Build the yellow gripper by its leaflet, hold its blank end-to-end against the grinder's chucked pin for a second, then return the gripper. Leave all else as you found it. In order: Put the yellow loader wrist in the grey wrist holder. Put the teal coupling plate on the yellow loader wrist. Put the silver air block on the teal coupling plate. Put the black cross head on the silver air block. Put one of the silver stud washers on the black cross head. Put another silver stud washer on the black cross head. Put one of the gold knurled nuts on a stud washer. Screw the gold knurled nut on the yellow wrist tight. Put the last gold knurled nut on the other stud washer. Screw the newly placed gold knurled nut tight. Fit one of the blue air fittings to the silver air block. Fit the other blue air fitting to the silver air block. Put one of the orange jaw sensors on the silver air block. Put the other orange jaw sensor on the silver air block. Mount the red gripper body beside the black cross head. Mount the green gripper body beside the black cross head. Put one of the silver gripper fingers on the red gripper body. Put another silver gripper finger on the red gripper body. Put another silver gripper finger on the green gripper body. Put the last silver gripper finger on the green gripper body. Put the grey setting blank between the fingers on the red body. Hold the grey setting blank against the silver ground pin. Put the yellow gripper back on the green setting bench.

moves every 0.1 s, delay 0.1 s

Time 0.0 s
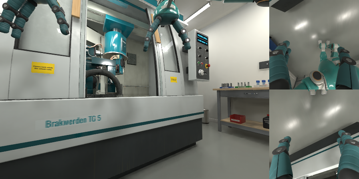C498 R529459328500600500400500502126t500425646i512574647m488574647e588435299 L435459308501600500600499498126t500575645i512426647m488426647e387422254 E502498

hold
R500498500 L500498500
R500493499e500493498 L500493499e501492497
R500487499e500486496 L500487499e502485495
R500482499e499481496 L500482499e503479494
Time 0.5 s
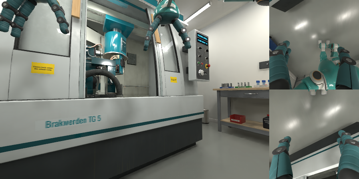C498 R529458328500600500400500502126t500425646i512574647m488574647e587434298 L435458308501600500600499498126t500575645i512426647m488426647e388421253 E502498

R500478499e498479496 L500479499e504476494
R499474500501500500500e496477496 L500474500501500500500e505474494
R500475500e497477496 L500474500e505475495
R500478500e498478496 L500478500e504476496
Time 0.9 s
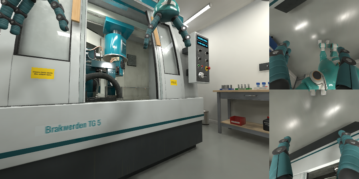C498 R528456327500600501400500502126t500425646i512574647m488574647e586435297 L435456307501600501600499497126t500575645i512426647m488426647e390420251 E502498

R500479500e498479496 L500480500e504476496
R500479500e498479497 L500480500e504477496
R500479500e498479497 L500478500e504477496
R500479500e498479497 L500478500e504477497
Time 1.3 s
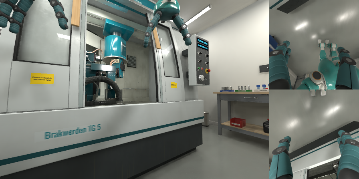C498 R529455327500600501400500502126t500425646i512574647m488574647e585433294 L435456307501600501600499497126t500575645i512426647m488426647e392417248 E502498

R500480500e499479497 L500480500e504477497
R500480500e499479496 L500480500e504477496
R500479500e498479497 L500479500e504477496
R500479500e498479497 L501479500e504477496
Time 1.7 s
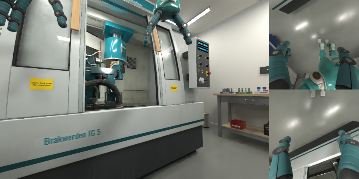C498 R529455326500600501400500502126t500425646i512574647m488574647e584432292 L435455306501600501600499497126t500575645i512426647m488426647e393416245 E502498

R500478500e498479497 L500479500e504476496
R500479500e498479497 L500479500e504476495
R500479500e498479496 L500479500e504475495
R500481500e499480496 L500480500e504475495
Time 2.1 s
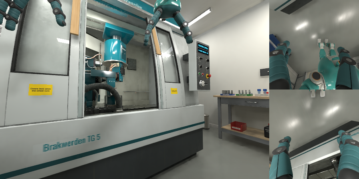C498 R529455325500600501400500502126t500425646i512574647m488574647e584433290 L435456305501600501600499497126t500575645i512426647m488426647e395416243 E502498

R500483501e499480496 L500482500e505474496
R500487501e500482496 L500487501e504475496
R500494501e500489498 L500494502499500500500e503482498
R500500502499500500500
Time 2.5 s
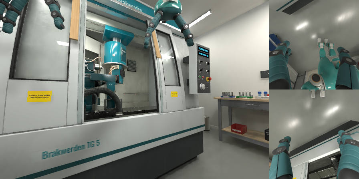C498 R529458324500600501400500502126t500425646i512574647m488574647e583435287 L435459304501600501600499497126t500575645i512426647m488426647e397416240 E502498

L500501501
hold
hold
hold
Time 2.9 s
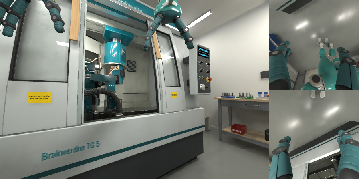C498 R529460324500600500400500502126t500425646i512574647m488574647e583436287 L435460304500600500600500497126t500575645i512426647m488426647e397415240 E502498

E500509
hold
hold
hold
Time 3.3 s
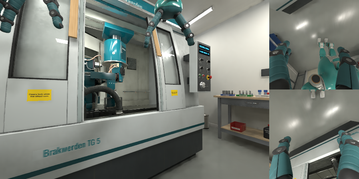C500 R529459324500600500400500502126t500425646i512574647m488574647e583435287 L435460304501600500600499497126t500575645i512426647m488426647e397414240 E502500

hold
hold
R504500495e507496495
R510500489e515490488
R518500480e526489481
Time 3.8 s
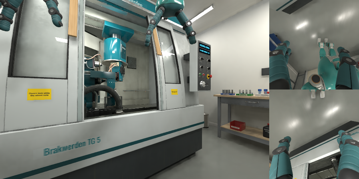C500 R531459322501600500400501503126t500425646i512574647m488574647e586433284 L435459304501600500600499497126t500575645i512426647m488426647e397414240 E502500

R526501471e535487473
R533501463e542490467
R537502458e544498466
R535503460
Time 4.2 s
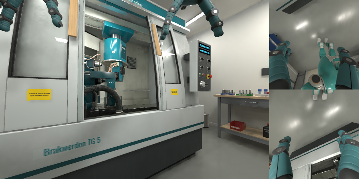C500 R542460309500600500400500503126t500425646i512574647m488574647e598429275 L435460304501600500600499497126t500575645i512426647m488426647e397414240 E502500

R529501466
R521501477
R513500486
R506500494
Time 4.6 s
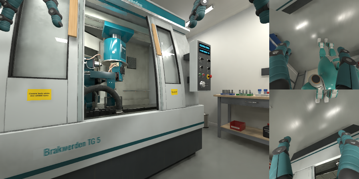C500 R553461296500600500400500503126t500425646i512574647m488574647e612432264 L435460303501600500600499497126t500575645i512426647m488426647e397414240 E502500

R501500498500500500500
hold
hold
hold
L501500500500500499500
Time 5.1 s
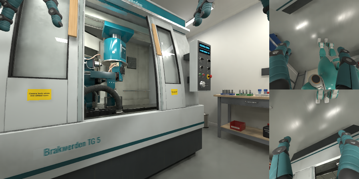C500 R554461295500600500400500503126t500425646i512574647m488574647e614432262 L435460303501600500600499497126t500575645i512426647m488426647e397414240 E502500

L502500499500500498500
L504500499500500496500
L506500498500500493500e496501495
L508500497501499490500e495501493
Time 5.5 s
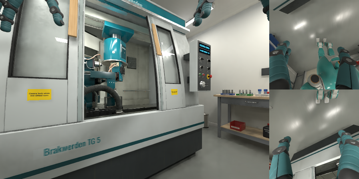C500 R554461295500600500400500503126t500425646i512574647m488574647e614432263 L437460303505600500600495497126t500575645i512426647m488426647e396414239 E502500

L511499496501499488500e493503492
L513498496501499486500e491504492
L515496496501499483500e490505491
L518494496501498481500e488506490
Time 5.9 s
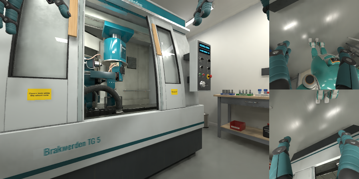C500 R554461295500600500400500503126t500425646i512574647m488574647e614432263 L443458301527596502596473499126t500575645i512426647m488426647e393416235 E502500

L520491496501498479500e487508490
L521487496501497476500e486508489
L521484497500496474500e484510489
L521479498500495472500e483512490
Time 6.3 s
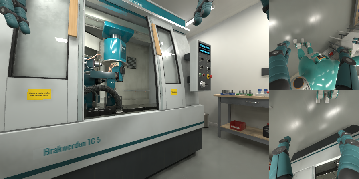C500 R554461295500600500400500503126t500425646i512574647m488574647e614432263 L451454300554584505584446502126t500575645i512426647m488426647e388418232 E502500

L520475500499494470500e483514490
L518470502499492468500e483516491
L515466504497491467500e482518492
R500499500 L510464506495491466500e482519495
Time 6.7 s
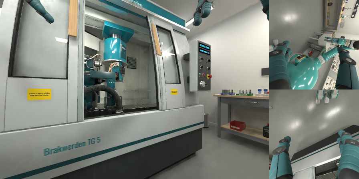C500 R554461295500600500400500503126t500425646i512574647m488574647e614432263 L461439301587547513546412511126t500575645i512426647m488426647e379425226 E502500

L505463510493490465500e482521497
L499464514491488466500e483522499
L494468518487488466500e484523501
L491474522484488467500e485523504
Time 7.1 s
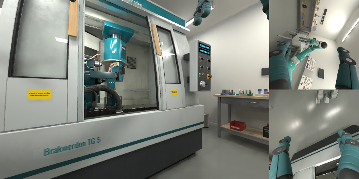C500 R554461295500600500400500503126t500425646i512574647m488574647e614432263 L462424306597507524501403525126t500575645i512426647m488426647e374432225 E502500

L489482526480488469500
L489491528476489471500
L491503530472490473500e490523513
L496514531469491477500e492522516
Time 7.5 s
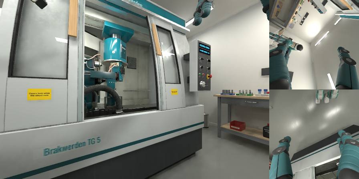C500 R554461295500600500400500503126t500425646i512574647m488574647e614432263 L457418318587475544454426549126t500575645i512426647m488426647e368442228 E502500

L501524530465493481500e494520519
L506533527463495485500
L512537521462496489500
L514539517461497493500e502508521
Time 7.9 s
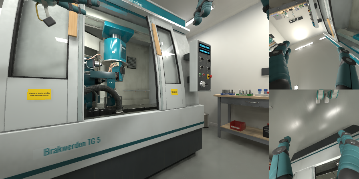C500 R554461295500600500400500503126t500425646i512574647m488574647e614432263 L458430330575482564434474571126t500575645i512426647m488426647e366450236 E502500

L514536512463497496500e504504521
L513534507465498499500e505501520
L509533504465497502500e506500520
L507529500467496504500e508495519
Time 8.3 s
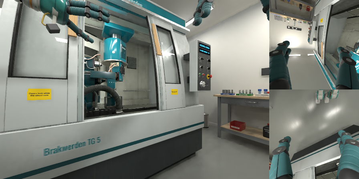C500 R554461295500600500400500503126t500425646i512574647m488574647e613432263 L464447335572515567431517570126t500575645i512426647m488426647e367453245 E502500

L506527496469496506500e509493519
L504524492471496508500e510491518
L501523488473495509500e511490517
L499520485474495510500e512487515
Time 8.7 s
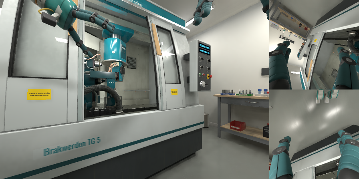C500 R554461295500600500400500503126t500425646i512574647m488574647e613432263 L466459332565550557424539552126t500575645i512426647m488426647e371450253 E502500

L497516482476495512500e512486514
L496513479477495513500e513486514
L494510477479495513500e513485511
L491507476481495513500e513484509
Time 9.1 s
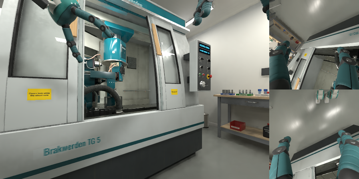C500 R554461295500600500400500503126t500425646i512574647m488574647e613432263 L464466323551577539414541532126t500575645i512426647m488426647e375445259 E502500

L489503477483495514500e512484507
L489500477485496514500e512484506
L488499478486496514500e512485505
L488496479488496513500e511485503
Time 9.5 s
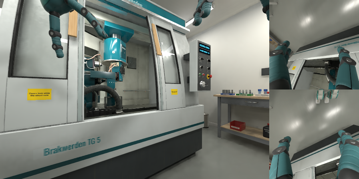C500 R554461295500600500400500503126t500425646i512574647m488574647e613432263 L459467312532593521406528517126t500575645i512426647m488426647e380438262 E502500

L488494481490496512500e510487502
L489493482491496511500e509488502
R500500500 L489493484493496511500e508489501
L490493486494497510500e507490500
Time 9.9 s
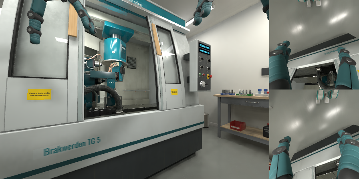C500 R554461295500600500400500503126t500425646i512574647m488574647e613432263 L453465304514599508401513508126t500575645i512426647m488426647e384432262 E502500

L491494489495497508500e506492500
L494493491496497506500e505493500
L495495493497498505500e504494499
L496497495498499504500
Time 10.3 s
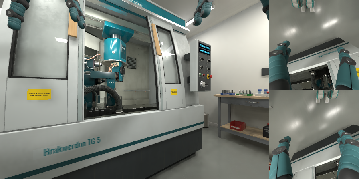C500 R554461295500600500400500503126t500425646i512574647m488574647e614432263 L450462299503600502400503503126t500575645i512426647m488426647e387429262 E502500

L498498497
L499499499499500501500
hold
hold
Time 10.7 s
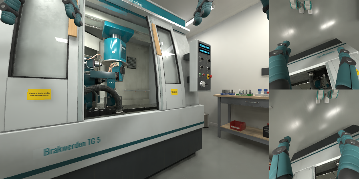C500 R554461295500600500400500503126t500425646i512574647m488574647e614432263 L449461298500600500400500502126t500575645i512426647m488426647e388427262 E502500

hold
B500500499
B501499496
B503498492
B505497487
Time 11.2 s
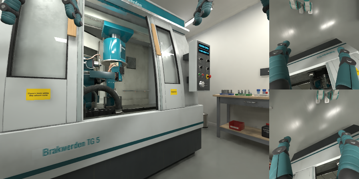C500 R554461295500600500400500503126t500425646i512574647m488574647e614432263 L449461298500600500400500502126t500575645i512426647m488426647e388427262 E502500

B506496482
B507495478
B508495474
B510494470
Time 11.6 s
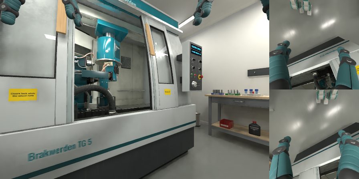C500 R554461295500600500400500503126t500425646i512574647m488574647e613432263 L449461298500600500400500502126t500575645i512426647m488426647e387427261 E502500

B511493466
B513491461
L501500500 B514490457
B515490454
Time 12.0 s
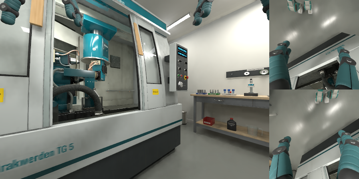C500 R554461295500600500400500503126t500425646i512574647m488574647e612432264 L449461298500600500400500502126t500575645i512426647m488426647e387427260 E502500

B516489450
B517488446
B519487442
B520486439
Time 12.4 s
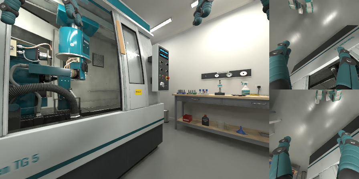C500 R554461295500600500400500503126t500425646i512574647m488574647e612432264 L449461298500600500400500502126t500575645i512426647m488426647e386427259 E502500

B520485436
B521485433
B522484431
B523484428
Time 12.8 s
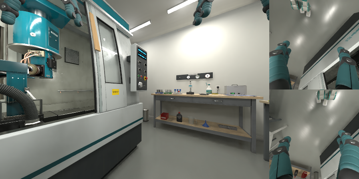C500 R554461295500600500400500503126t500425646i512574647m488574647e611432264 L449461298500600500400500502126t500575645i512426647m488426647e386427258 E502500

B524483425
B525482423
B525481421
B526481419
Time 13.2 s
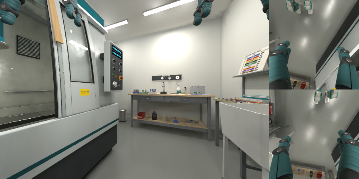C500 R554461295500600500400500503126t500425646i512574647m488574647e611432265 L449461298500600500400500502126t500575645i512426647m488426647e385427257 E502500

B526481417
B526481415
B527480414
B527480414
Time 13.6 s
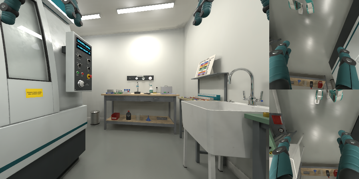C500 R554461295500600500400500503126t500425646i512574647m488574647e614432263 L449461298500600500400500502126t500575645i512426647m488426647e388427262 E502500

B528480413
B528479412
B528479412
B527480413
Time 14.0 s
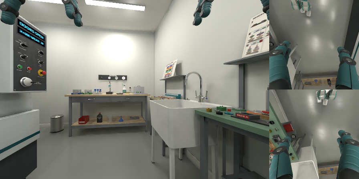C500 R554461295500600500400500503126t500425646i512574647m488574647e611432265 L449461298500600500400500502126t500575645i512426647m488426647e385427257 E502500

B527480413
B527479412
B528479413
B527480415
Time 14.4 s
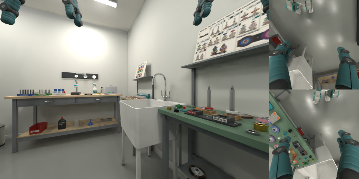C500 R554461295500600500400500503126t500425646i512574647m488574647e611432265 L449461298500600500400500502126t500575645i512426647m488426647e385427257 E502500

B527481415
B526481416
B526481417
B525481420
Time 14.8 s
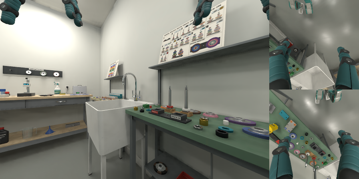C500 R554461295500600500400500503126t500425646i512574647m488574647e611432265 L449461298500600500400500502126t500575645i512426647m488426647e385427257 E502500

B525482422
B524483424
B524483426
B523483429
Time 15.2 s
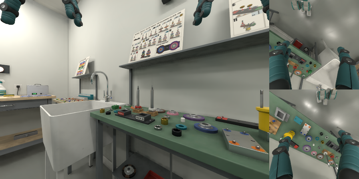C500 R554461295500600500400500503126t500425646i512574647m488574647e611432264 L449461298500600500400500502126t500575645i512426647m488426647e386427258 E502500

B522484431
B521485434
B520486437
B519487440
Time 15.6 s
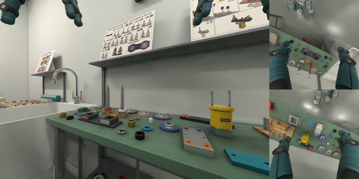C500 R554461295500600500400500503126t500425646i512574647m488574647e614432263 L449461298500600500400500502126t500575645i512426647m488426647e388427262 E502500

B518488444
B517488448
B516489451
B514490455
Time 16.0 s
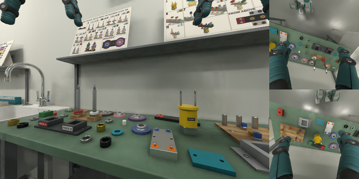C500 R554461295500600500400500503126t500425646i512574647m488574647e612432264 L449461298500600500400500502126t500575645i512426647m488426647e386427259 E502500

B513491459
B512492463
B511493467
B510494471
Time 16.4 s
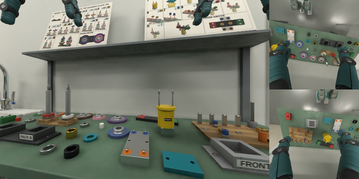C500 R554461295500600500400500503126t500425646i512574647m488574647e612432263 L449461298500600500400500502126t500575645i512426647m488426647e387427260 E502500

B508495476
B506496480
B505496484
B504497488
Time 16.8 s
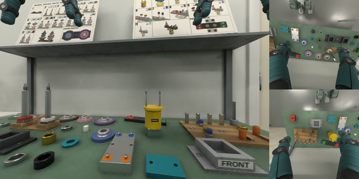C500 R554461295500600500400500503126t500425646i512574647m488574647e614432263 L449461298500600500400500502126t500575645i512426647m488426647e388427262 E502500

B502499493
hold
hold
hold
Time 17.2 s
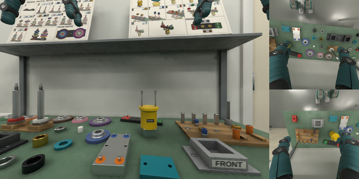C500 R554461295500600500400500503126t500425646i512574647m488574647e614432263 L449461298500600500400500502126t500575645i512426647m488426647e388427262 E502500

hold
R500501501t500501500i500499500m500499500
R496503503500502500500t500509500i500491500m500491500
R491507506500505500500t500512500i500488500m500488500
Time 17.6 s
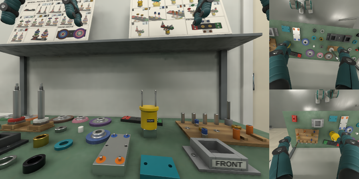C500 R554461296500600500400500503126t500426646i512573647m488573647e613432263 L449461298500600500400500502126t500575645i512426647m488426647e388427262 E502500

R484514513500509500500t500511500i500489500m500489500
R476521519500513500500t500508499i500490499m500490499
R469527525500516500500t500506500i500489500m500489500
R464530528500519500500t500506500i500491500m500491500
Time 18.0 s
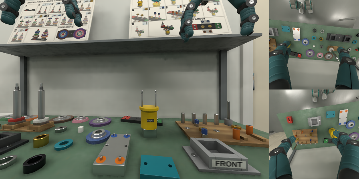C500 R545468302501600500402500518101t500440646i512558647m488558647e609432268 L449461298500600500400500502126t500575645i512426647m488426647e388427262 E502500

R462532529500520501500t500506500i500495500m500495500e470502526
R461533530500520501500t500505500i500501500m500501500
R461533530501520500500t500504501i500494500m500494500
R462532529501520500500t500499500i500498500m500498500
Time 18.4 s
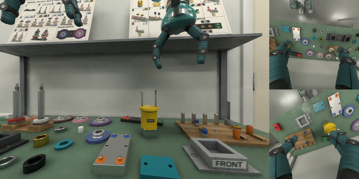C500 R529482315500600499411501546089t500446646i512552647m488552647e596434280 L449461298500600500400500502126t500575645i512426647m488426647e388427262 E502500

R467528526501518501500t500501500i500499500m500499500
R472524522501515501500t500514499i500491500m500491500
R481517515501511501500t500503500i500501500m500501500
R488510509501506500500e488501504
